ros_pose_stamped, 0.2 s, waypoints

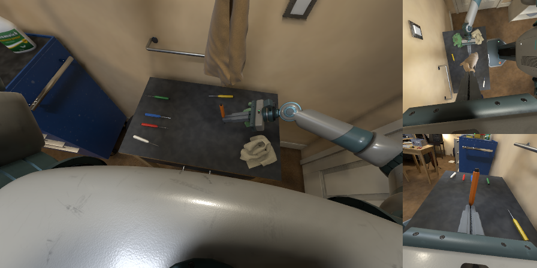R 479 -51 869, 4 87 -49, 100 -6 -2, 2. L 485 7 1459, -1 -8 -100, -100 0 1, 2. Base. Camera 115 7 1471, 41 6 -91, 15 -99 0
right_pose: {position: {x: 0.4794, y: -0.0513, z: 0.8687}, orientation: {x: -0.632, y: -0.589, z: -0.360, w: 0.353}}
right_gripper: {position: 0.0021}
left_pose: {position: {x: 0.4852, y: 0.0073, z: 1.4587}, orientation: {x: 0.706, y: -0.707, z: 0.026, w: 0.031}}
left_gripper: {position: 0.0016}
base: {forward: 0.0000, left: 0.0000, turn_left: 0.000}

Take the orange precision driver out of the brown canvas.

right_pose: {position: {x: 0.4780, y: -0.0616, z: 0.8692}, orientation: {x: -0.700, y: -0.559, z: -0.327, w: 0.301}}
right_gripper: {position: 0.0000}
left_pose: {position: {x: 0.4852, y: 0.0280, z: 1.4520}, orientation: {x: 0.706, y: -0.707, z: 0.026, w: 0.031}}
left_gripper: {position: 0.0000}
